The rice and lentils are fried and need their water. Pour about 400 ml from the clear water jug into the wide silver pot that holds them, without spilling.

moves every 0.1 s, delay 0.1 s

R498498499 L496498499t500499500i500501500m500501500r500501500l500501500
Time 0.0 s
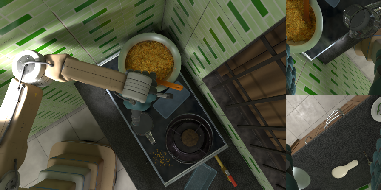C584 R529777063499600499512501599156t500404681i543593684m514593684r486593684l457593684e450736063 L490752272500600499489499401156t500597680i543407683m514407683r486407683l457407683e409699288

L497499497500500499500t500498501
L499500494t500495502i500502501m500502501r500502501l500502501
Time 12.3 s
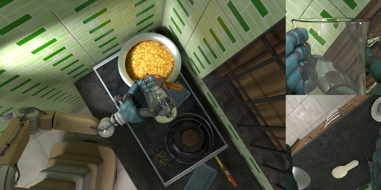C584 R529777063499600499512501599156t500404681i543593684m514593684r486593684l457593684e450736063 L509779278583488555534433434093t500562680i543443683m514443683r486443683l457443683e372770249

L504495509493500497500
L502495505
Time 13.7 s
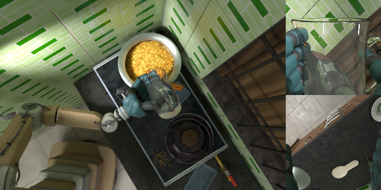C584 R529777063499600499512501599156t500404681i543593684m514593684r486593684l457593684e450736063 L512779285582490556531425441093t500562680i543443683m514443683r486443683l457443683e375769253

hold
L499495499497500499500
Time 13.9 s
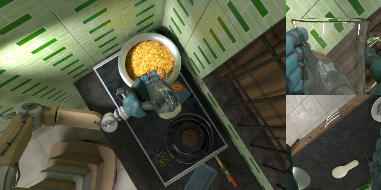C584 R529777063499600499512501599156t500404681i543593684m514593684r486593684l457593684e450736063 L512779284582489556530425441093t500562680i543443683m514443683r486443683l457443683e375769253

hold
hold
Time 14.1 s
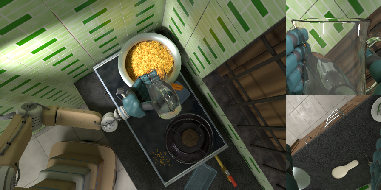C584 R529777063499600499512501599156t500404681i543593684m514593684r486593684l457593684e450736063 L512779284582489556530425441093t500562680i543443683m514443683r486443683l457443683e375769253

L499494498495500498500
L499493498492500497500
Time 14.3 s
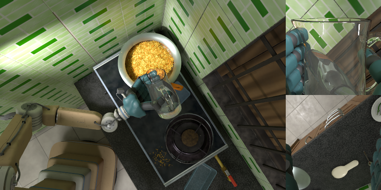C584 R529777063499600499512501599156t500404681i543593684m514593684r486593684l457593684e450736063 L512779284582490556530425441093t500562680i543443683m514443683r486443683l457443683e375769253

L499492498490500495500
L499493499488500494500
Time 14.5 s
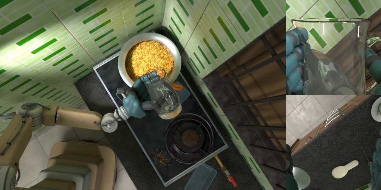C584 R529777063499600499512501599156t500404681i543593684m514593684r486593684l457593684e450736063 L512779284582490556529422444093t500562680i543443683m514443683r486443683l457443683e375768253

L498494500487500493500
L498494501486500493500
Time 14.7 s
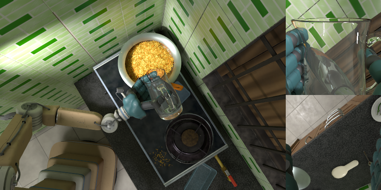C584 R529777063499600499512501599156t500404681i543593684m514593684r486593684l457593684e450736063 L512778284582491557526418450093t500562680i543443683m514443683r486443683l457443683e376768253

L497495501487500493500
L497495500489500494500
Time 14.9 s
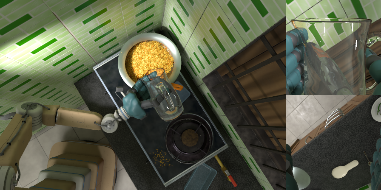C584 R529777063499600499512501599156t500404681i543593684m514593684r486593684l457593684e450736063 L512778285581492558522412457093t500562680i543443683m514443683r486443683l457443683e376768254

L498496500492500496500
L498495500493500497500i500515499r500515499l500515499
